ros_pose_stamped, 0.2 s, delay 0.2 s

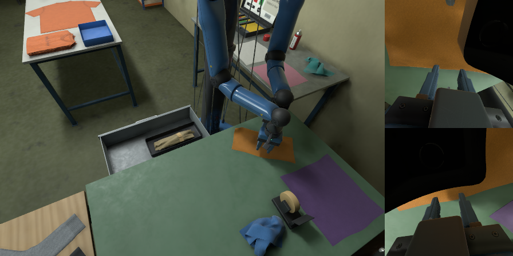R 490 -92 204, -1 0 -100, 71 71 0, 40. L 408 0 204, 0 1 -100, -71 -71 0, 40. Base. Camera 813 -635 1007, -56 28 -78, 43 90 2
right_pose: {position: {x: 0.4901, y: -0.0915, z: 0.2041}, orientation: {x: -0.382, y: -0.924, z: -0.001, w: 0.004}}
right_gripper: {position: 0.0399}
left_pose: {position: {x: 0.4076, y: 0.0004, z: 0.2037}, orientation: {x: -0.924, y: 0.382, z: 0.003, w: 0.004}}
left_gripper: {position: 0.0402}
base: {forward: 0.0000, left: 0.0000, turn_left: 0.000}

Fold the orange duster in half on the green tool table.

right_pose: {position: {x: 0.4978, y: -0.0868, z: 0.2015}, orientation: {x: -0.346, y: -0.938, z: -0.002, w: 0.000}}
left_pose: {position: {x: 0.4066, y: -0.0083, z: 0.2005}, orientation: {x: -0.939, y: 0.344, z: 0.002, w: 0.000}}
base: {forward: 0.0001, left: 0.0000, turn_left: 0.000}
